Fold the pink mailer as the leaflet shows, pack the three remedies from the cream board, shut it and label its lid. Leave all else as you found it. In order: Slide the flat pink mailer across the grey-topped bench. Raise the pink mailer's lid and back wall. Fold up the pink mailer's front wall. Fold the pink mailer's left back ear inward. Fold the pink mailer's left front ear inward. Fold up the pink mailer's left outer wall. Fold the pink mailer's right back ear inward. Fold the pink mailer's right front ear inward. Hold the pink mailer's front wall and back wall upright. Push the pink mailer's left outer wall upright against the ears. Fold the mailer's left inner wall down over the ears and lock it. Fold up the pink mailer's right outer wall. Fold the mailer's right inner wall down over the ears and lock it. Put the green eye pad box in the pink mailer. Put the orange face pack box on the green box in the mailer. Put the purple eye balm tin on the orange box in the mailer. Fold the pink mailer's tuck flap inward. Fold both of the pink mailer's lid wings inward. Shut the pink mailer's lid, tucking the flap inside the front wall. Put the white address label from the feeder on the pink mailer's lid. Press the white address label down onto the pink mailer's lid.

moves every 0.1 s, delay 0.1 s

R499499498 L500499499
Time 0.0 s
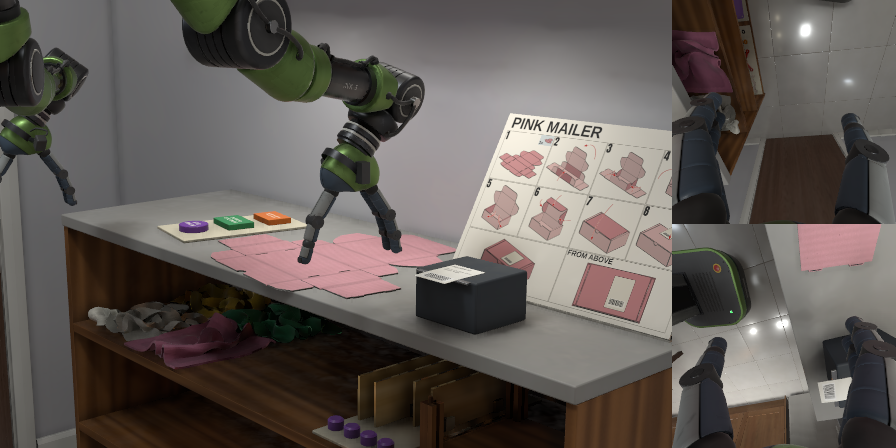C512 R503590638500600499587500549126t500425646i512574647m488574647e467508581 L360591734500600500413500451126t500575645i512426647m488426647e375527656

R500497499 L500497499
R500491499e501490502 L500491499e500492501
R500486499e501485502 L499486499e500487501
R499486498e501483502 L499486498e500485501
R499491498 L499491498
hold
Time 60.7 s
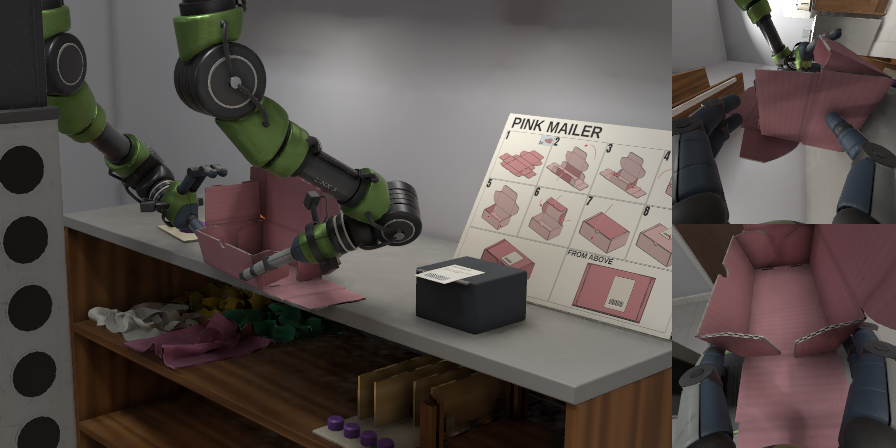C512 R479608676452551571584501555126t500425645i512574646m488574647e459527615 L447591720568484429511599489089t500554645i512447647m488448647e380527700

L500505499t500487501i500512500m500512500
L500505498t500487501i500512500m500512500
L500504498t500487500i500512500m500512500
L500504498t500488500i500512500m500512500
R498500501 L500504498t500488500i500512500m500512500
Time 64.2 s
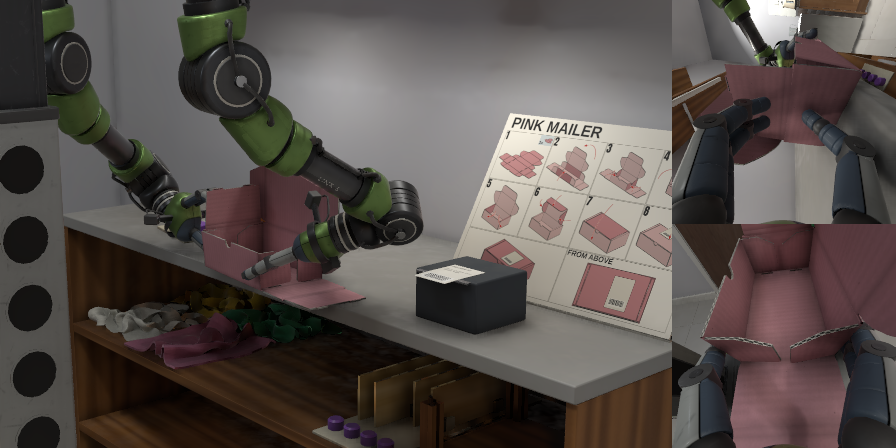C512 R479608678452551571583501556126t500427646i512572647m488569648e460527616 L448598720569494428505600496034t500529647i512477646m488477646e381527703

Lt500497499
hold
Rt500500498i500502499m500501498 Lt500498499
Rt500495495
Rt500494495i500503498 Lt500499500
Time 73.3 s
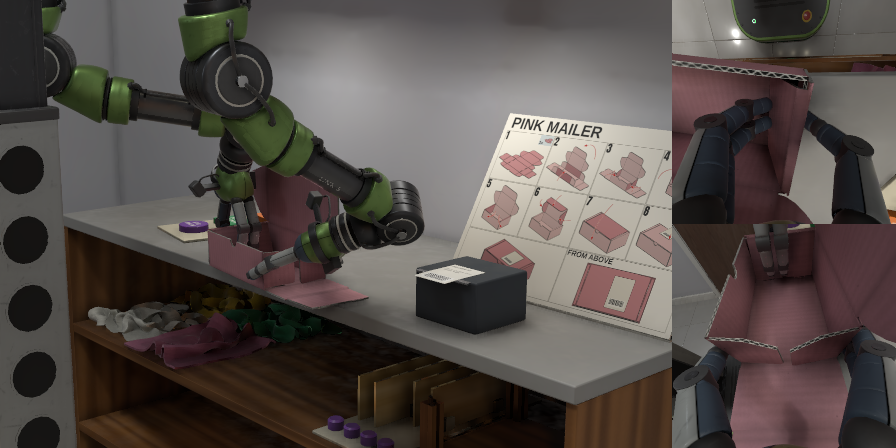C512 R480608678452551571583501555121t500433646i512573647m488568648e460527617 L455609713505600492446510584026t500523645i512480645m488480646e379527694

L500503500502500501500t500486495i500507498m500508497
Rm500497502 L500502500503500501500t500486495m500509497
Rt500504502 L500502501503500501500t500485495i500508498m500510497
Rm500498501 L500501501503500501500
Rt500503502 L499501501502500502500t500484495i500509498m500511497
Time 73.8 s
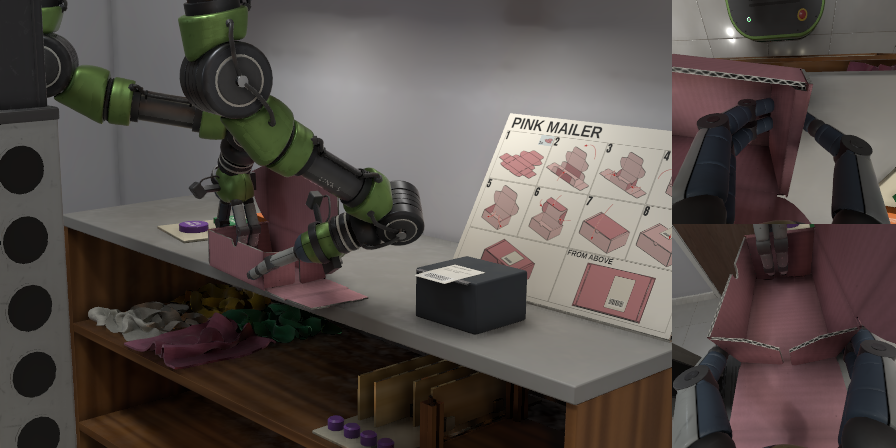C512 R480608678453551572584501555120t500433646i512572648m488568648e461527617 L455609713504600495446506584021t500520644i512482645m488482645e380527694

Rt500503501i500496501 L499500502t500484494i500510497m500512496
Ri500497501 L498500502501500501500
Lt500482493i500512496m500514496
Ri500498501 L498501501
Rt500503500i500498501 Lt500480492i500513495m500515495
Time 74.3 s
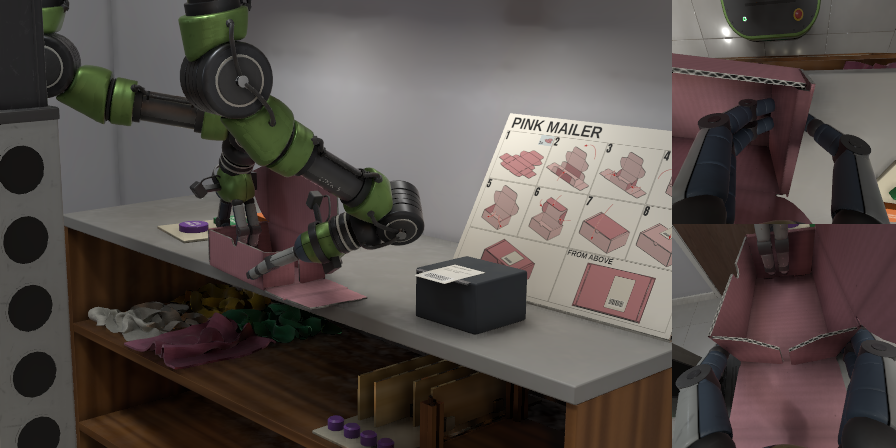C512 R480608678452551571584501555120t500433647i512571648m488568648e460527617 L455609714502600497446504584019t500519644i512483645m488483645e381527694

Rt500502500i500498501m500498500
Ri500498501
Rm500499500
hold
Rm500499500
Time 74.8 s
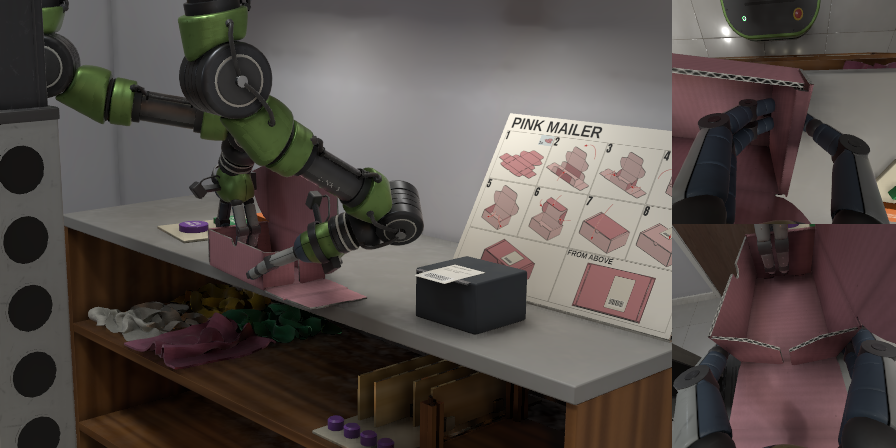C512 R480608678453551572584501555120t500433646i512572647m488568648e460527616 L455609714502600497446504584017t500518644i512484644m488484645e381527694

Rt500501500
Lt500482492i500511496m500513496
L500498498
L500496498
Rt500502501 L501495498t500483493i500508498
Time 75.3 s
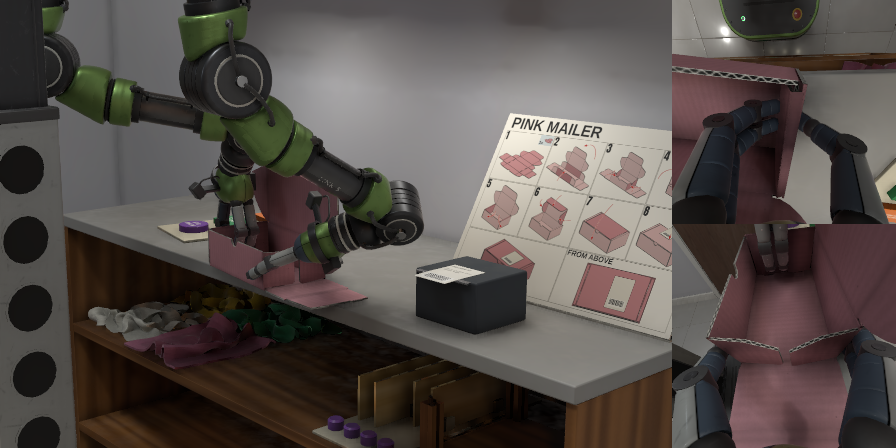C512 R480608678453551571584501555121t500432646i512573647m488568648e460527616 L454610715502600497446503584007t500514642i512490642m488490643e381527694

L501495499
Lm500508497
L501498499t500484493i500508497m500509497
L501501499i500509497m500510497
Rt500504501 L501503498
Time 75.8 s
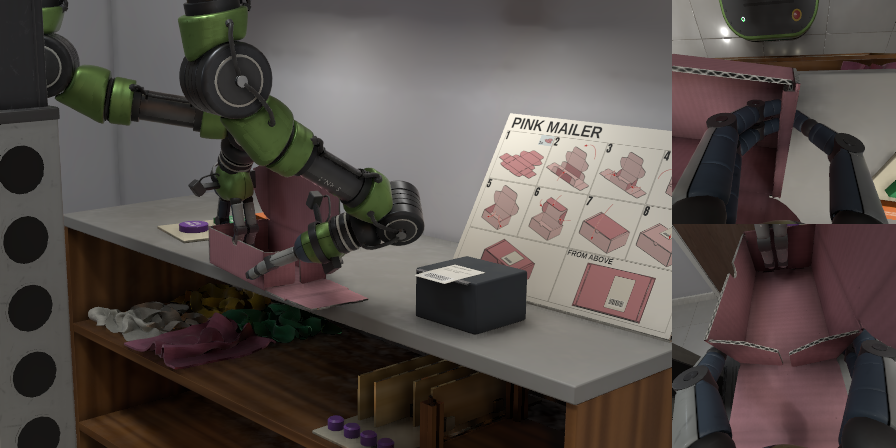C512 R480608678452551572584501555122t500431646i512573647m488568648e460527616 L454609715502600497446503584004t500512643i512491643m488491644e380527694

Rt500504501 L501503498t500483493m500510496
Rt500504502 L501502499
hold
Rt500504502m500500501 L501500499
hold
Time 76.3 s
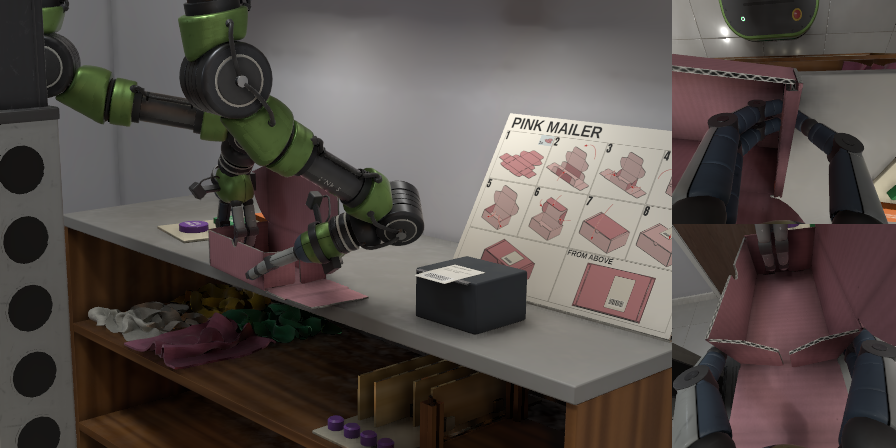C512 R480608678452551571583501555122t500431646i512573647m488568648e460527616 L454610715502600497446503584004t500513643i512492643m488492644e381527694

Ri500496501
Rt500505501i500496502m500499500
Lt500486494i500507497m500508497
Ri500496502 Lt500495498i500503499m500503499
Lt500501500i500499500m500499500
Ri500494502 Lt500502500i500498500m500498500
Lt500502500i500496500m500496500
Ri500494502 Lt500503500i500496500m500496500
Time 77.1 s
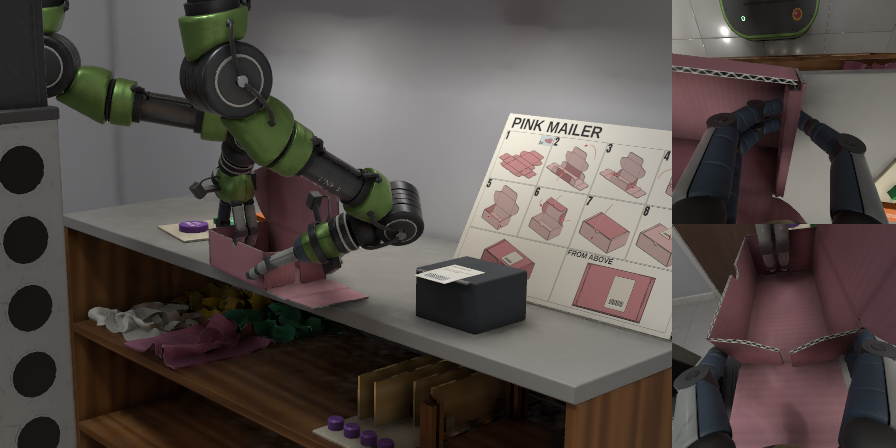C512 R480608678452551571583501555122t500432646i512573647m488569648e460527616 L455610714502600497446503584009t500516644i512490644m488490644e381527694

Ri500494502m500498500 Lt500512501i500486502m500485502
Lt500524501i500477503m500477502
Lt500532500i500473503m500474502
Rm500499500 Lt500526500i500472501m500472500
Lt500514500i500480500m500480500
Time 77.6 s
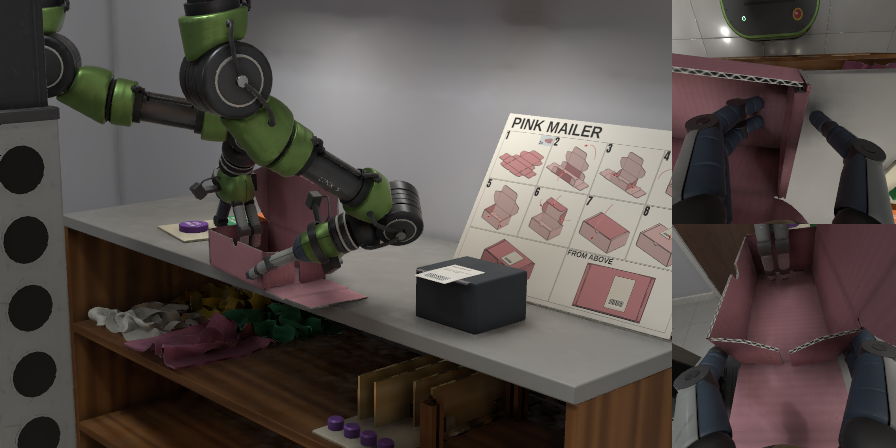C512 R479608678452551571584501555121t500432646i512572647m488568647e460527616 L455610714502600497446503584059t500543645i512466647m488466647e381527694

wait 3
Ri500496501
hold
hold
Rt500503501m500499501 L499499500
Ri500497502 L499497500
Rm500499501 L500488501497500498500
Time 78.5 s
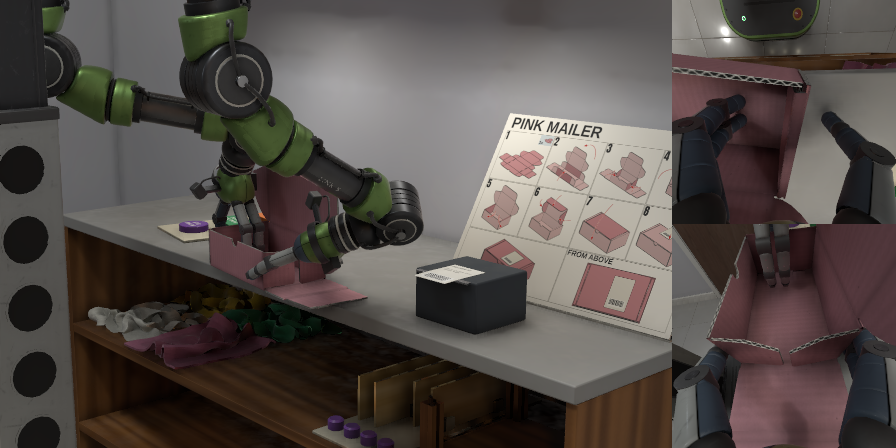C512 R479608678452551571584501555121t500432646i512571647m488568647e460527616 L455610714502600497446503584084t500551645i512451646m488450647e381527694

Ri500497502 L500476502494500496500
L499462505490500493500
L496455508488500492500
L488462519490500493500
L480475530
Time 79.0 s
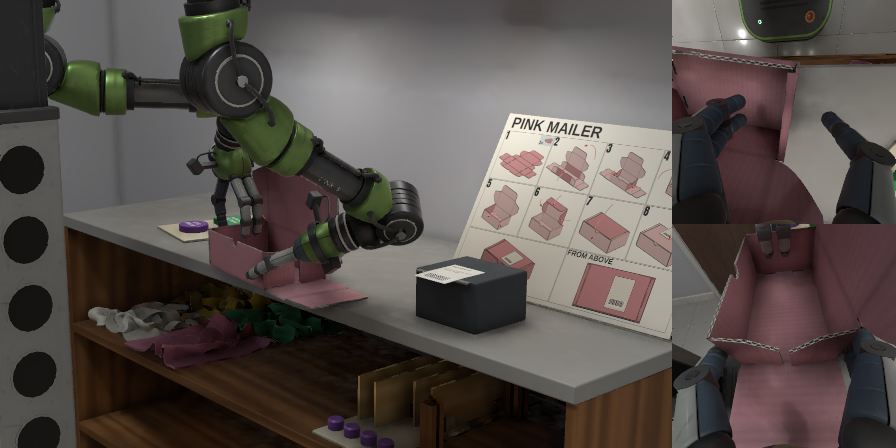C512 R480608678452551572584501555122t500432646i512573647m488568648e460527616 L455598716509599486447516583084t500551645i512451646m488450647e376527694

L479493530
L484505523
Rt500504501 L491512512500500500500
Ri500495501 L496512505
L498510502
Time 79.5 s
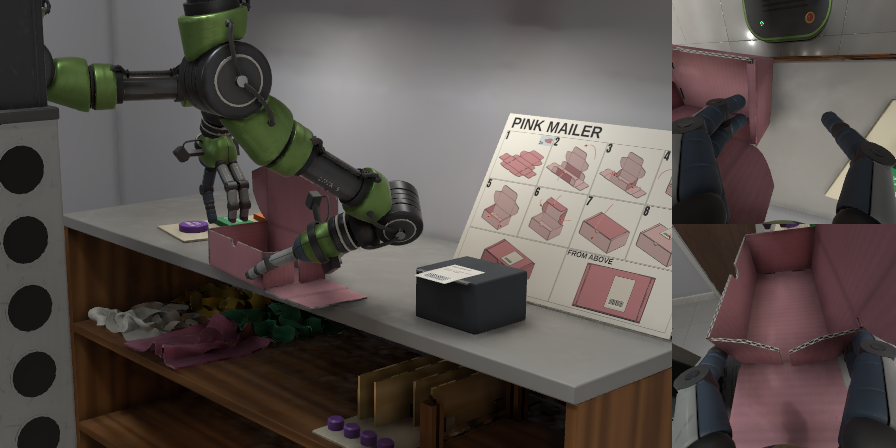C512 R479608678453551571584501555122t500432646i512573647m488568648e460527616 L449596725511598482447521582084t500551645i512451646m488450647e371527692

Rm500499500 L499508500
hold
hold
hold
Rt500503501
Lm500503500
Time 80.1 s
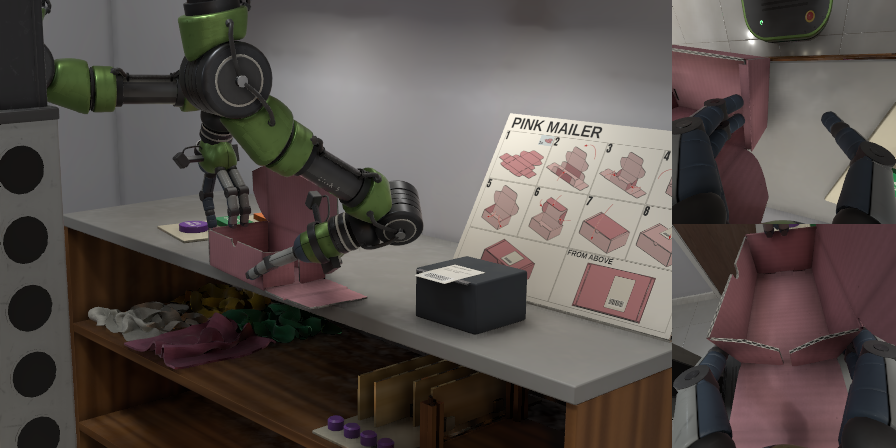C512 R479608678452551571584501555121t500433646i512572647m488568648e460527617 L449599725512598482447521582086t500551645i512448646m488448646e371527692

Ri500497502 Li500502501m500503501
L499500500i500503501
Ri500497502 L500497501501501500500m500504501
L500495501
L499494502i500504500
Li500503500
Ri500496501m500501500 L498499501i500502500
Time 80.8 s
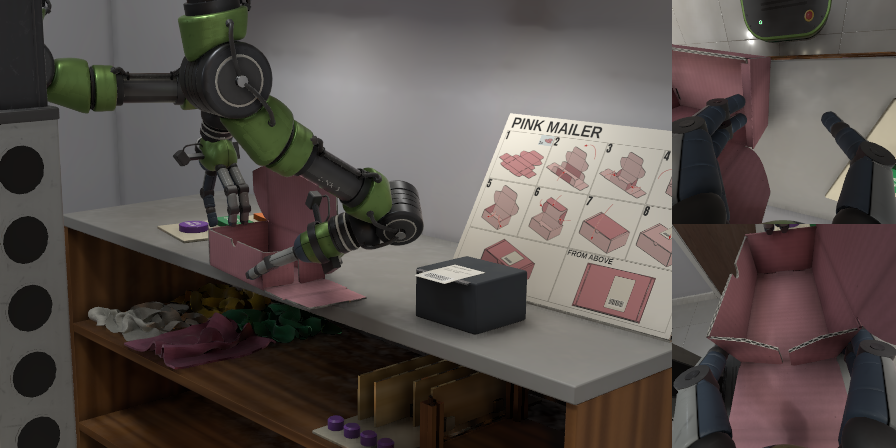C512 R479608678452551571584501555121t500432646i512573647m488568648e460527616 L449597726512598483448521583084t500551645i512451647m488451647e371527692

Rm500501500 L499503500i500499500m500500499
Rm500501500 L499505500m500499500
Rm500499500 L499505500i500498500m500498500
Ri500497501 L499506500
L499506500500500501500
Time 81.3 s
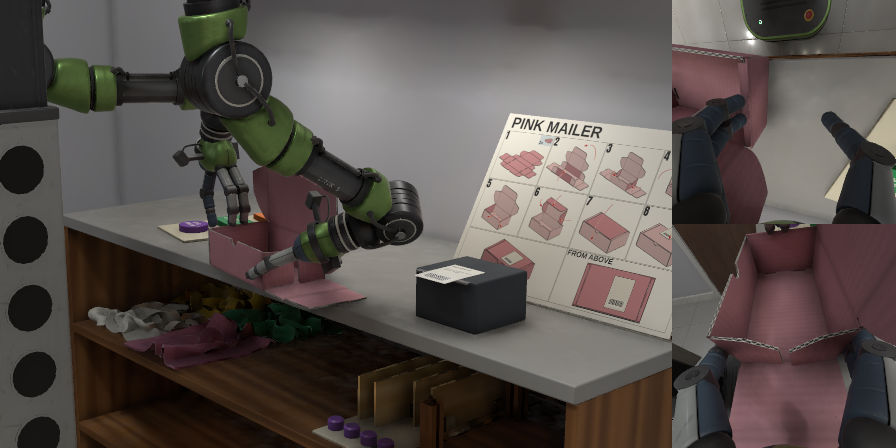C512 R479608678452551571583501555121t500433646i512572647m488569648e460527617 L449598726512598483448521583084t500551645i512450646m488450647e371527692

hold
Ri500498501 Lm500501500
L499504499501500501500
Rt500502501
Li500502501m500502501
Rm500499500
L499505499
L499506499i500503501m500502501
Rt500503500 L499507499m500503501
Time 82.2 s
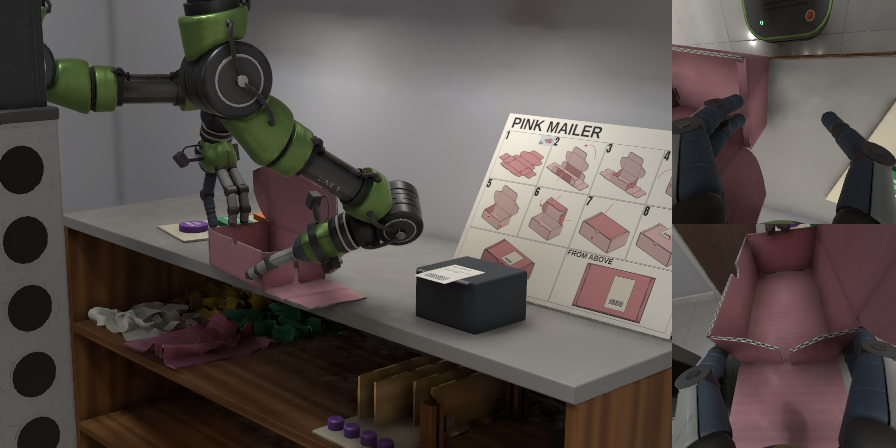C512 R479608678452551571583501555121t500432646i512573647m488568647e461527617 L449599726512597481448522583086t500551645i512448646m488449646e371527692

L498508499
L498507500i500505501
L497506500i500506501m500506501
L498504500i500506500m500506501
Rt500501501 Li500505500
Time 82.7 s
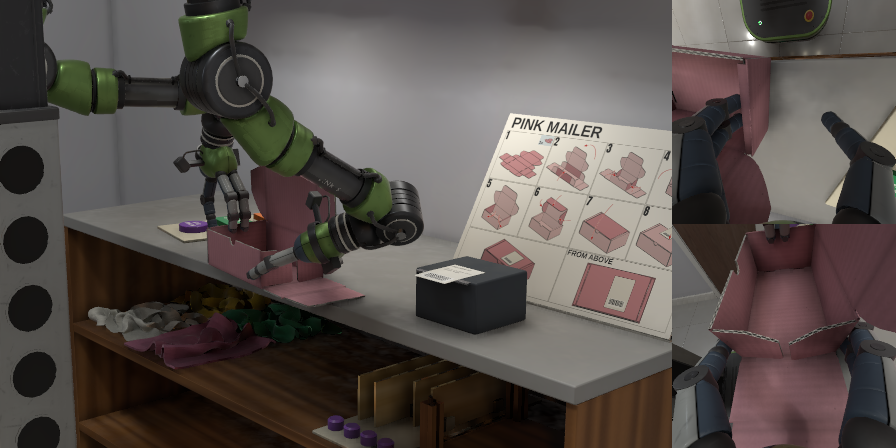C512 R480608678452551571584501555119t500434646i512571648m488568647e460527617 L449601726511598482448521583085t500551645i512450647m488450647e372527692

Ri500500499m500499501 Lm500504500
Rt500500501i500501500
Ri500502499 Li500502500m500502500
Ri500500499 Li500501500m500501500
Rt500500499i500497499m500498500 Li500498500m500499500
Ri500498500 Lm500498500
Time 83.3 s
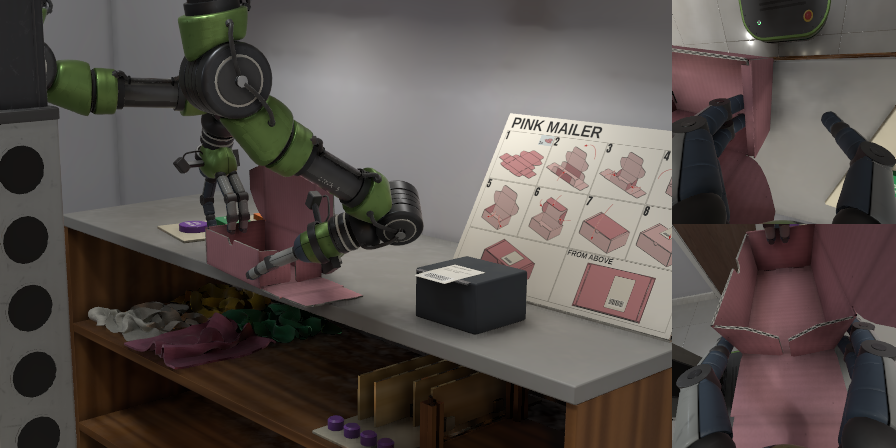C512 R479608678452551571584501555120t500433647i512571647m488568648e460527616 L449601726511598482448521583081t500551645i512453647m488453647e372527692

Rt500499499i500499500 L498500500
Li500498499
Lm500499499
hold
Li500499500m500499500
hold
Rm500500501
Rm500501500 L500499498t500494500i500506500m500505500
L503499494500501500500i500506500m500505500
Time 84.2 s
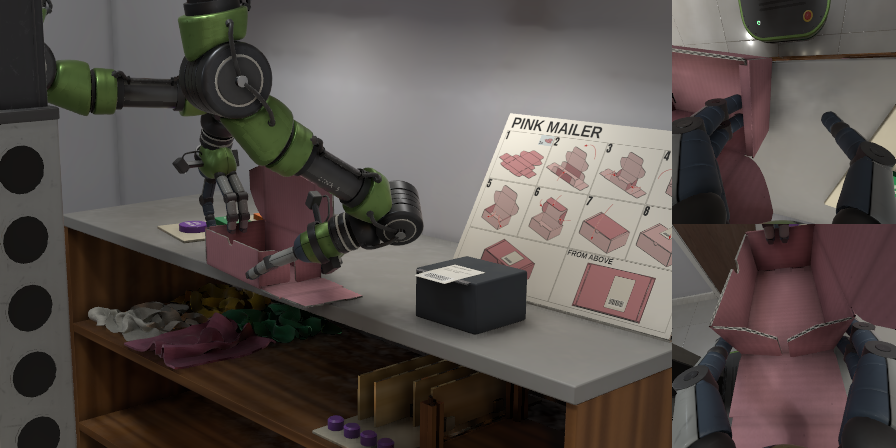C512 R479608678452551571584501555119t500432646i512569647m488567648e460527616 L448601726511598483448521583085t500551645i512450646m488450647e372527692

L506500491
L506501490501501500500t500495500i500506500m500505500
L504503492t500495500i500505500m500505500
Rm500498500 L503505493502500501500t500495500i500505500m500505500
Rt500501501 L503506494t500495500i500505500m500505500
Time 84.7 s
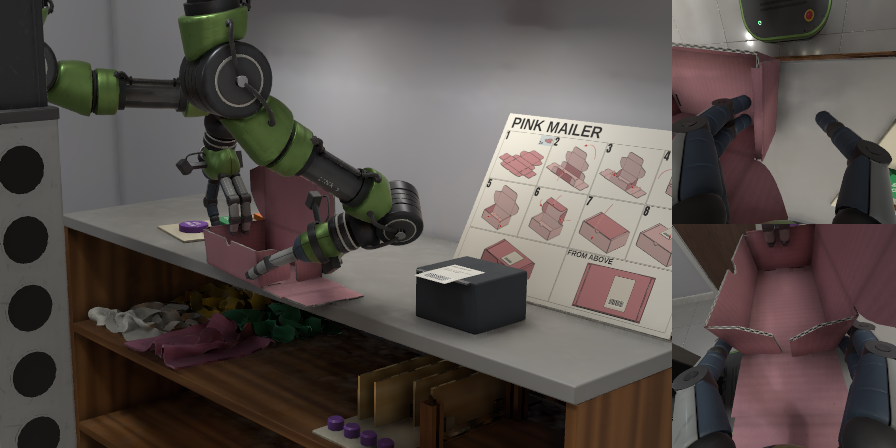C512 R479608678452551571584501555120t500432646i512569647m488569648e460527616 L450602724511598483449520583070t500544645i512458646m488457647e372527693

L503507495502500501500t500495500i500505500m500505500
L502508495502500501500t500495500i500505500m500505500
L502508495t500495500i500505500m500505500
L502508495502500501500t500495500i500505500m500505500
Rm500498501 L502507495t500495500i500505500m500505500
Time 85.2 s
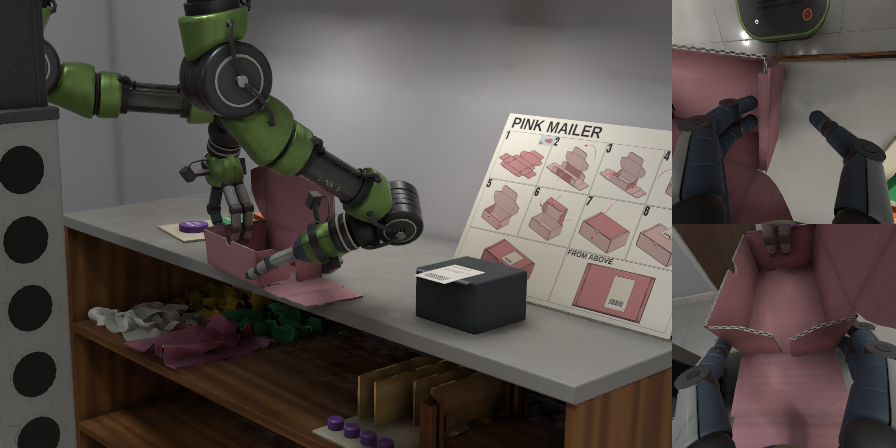C512 R479608678452551571584501555120t500432646i512569647m488568647e460527616 L451605722509599486448517584056t500537645i512464646m488463647e374527693

Rt500502500 L502507496502500501500t500495500i500505500m500505500
L501506496t500495500i500505500m500505500
L501505496501500501500t500495500i500505500m500505500
L502503495t500495500i500505500m500505500
Rm500497501 L502502495t500495500i500505500m500505500
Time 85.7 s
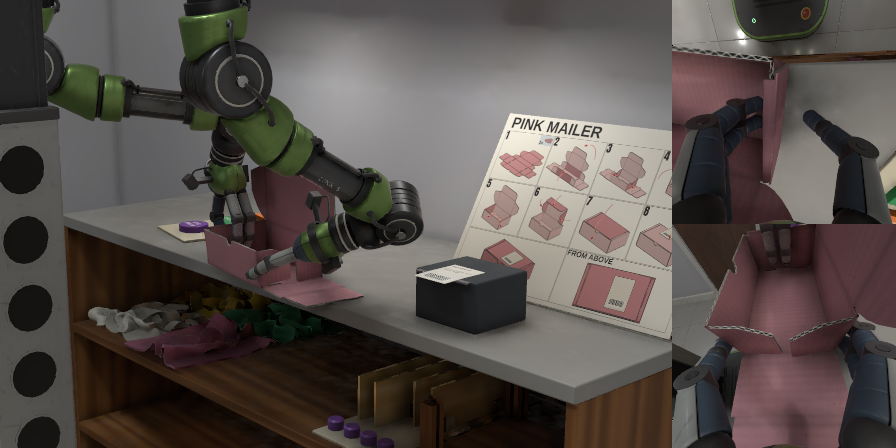C512 R479608678452551571584501555120t500432646i512569647m488569647e460527616 L452607720508599488448514584042t500529645i512471646m488470647e376528694

Lt500495500i500505500m500505500
L501499497t500495500i500504500m500505500
Rm500497501 Lt500495500i500504500m500505500
L501498498t500495500i500504500m500505500
L500498498t500495500i500504500m500505500
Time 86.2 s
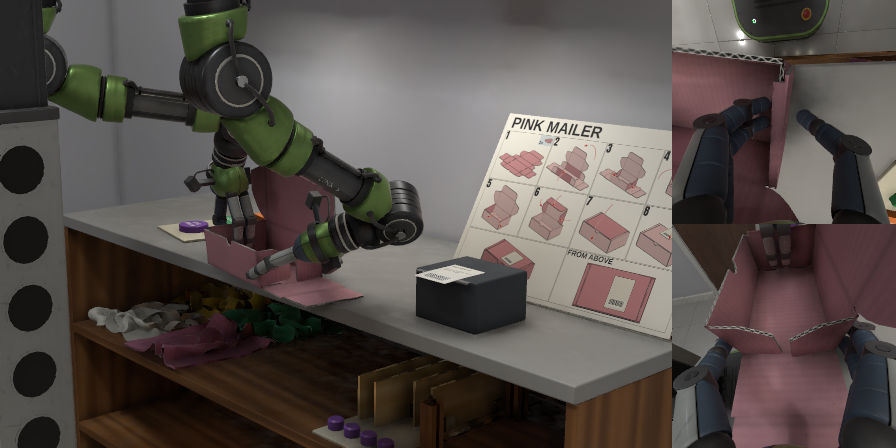C512 R479608678452551571584501555120t500432646i512569647m488568648e460527616 L453608719507599488448514584028t500522645i512477646m488477647e377528694

Rm500496501 L500499498501500500500t500495500i500504500m500505500
L500500498502500501500t500495500i500504500m500506500
L499502499503500502500t500495500i500504500m500506500
L500502499504500502500t500495500i500504500m500506500
Rt500502501 L500503499505500503500t500501500i500504500m500506500
